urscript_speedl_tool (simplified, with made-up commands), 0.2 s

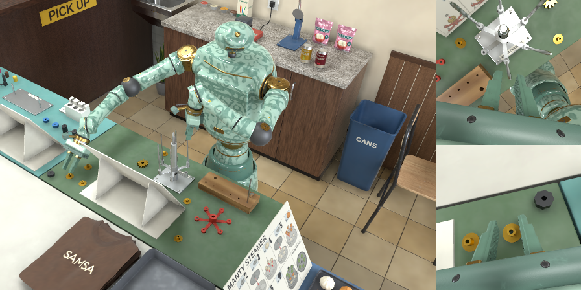R -578 1307 1384, -38 72 -58, -84 -1 54, 30. L -58 1118 1419, -16 99 -2, -13 0 99, 20. Base. Camera 1356, 4 63 77, 100 -6 0

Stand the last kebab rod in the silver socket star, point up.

right: speedl(in_tool([0.000, 0.000, 0.000, 0.00, 0.00, 0.00]), a=5)
right: rq_move(186)
left: speedl(in_tool([-0.059, -0.101, -0.123, 0.00, 0.00, 0.00]), a=5)
left: rq_move(209)
set_base([0.000, 0.000, 0.00])
